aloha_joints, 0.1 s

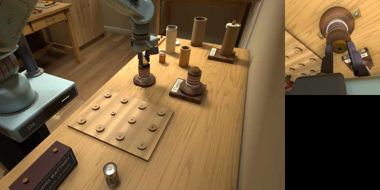R joints -10 39 42 97 -49 64 -114, 481 318 102, 1 0 -100, 35 94 1, 27. Torso joints 495. Camera 785 -280 473, -35 69 -63, 90 44 -2
[-0.167, 0.688, 0.730, 1.699, -0.857, 1.125, -1.982, 0.37, 0.495]

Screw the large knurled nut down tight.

[-0.178, 0.682, 0.715, 1.702, -0.843, 1.119, -1.911, 0.30, 0.495]
